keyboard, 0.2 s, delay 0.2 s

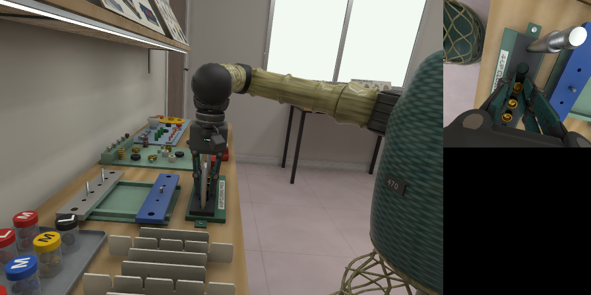R -17 273 571, -1 100 1, -100 -1 1, 18. Base. Camera 315, 2 30 95, 100 -7 0

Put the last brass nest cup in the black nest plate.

> r3 z15
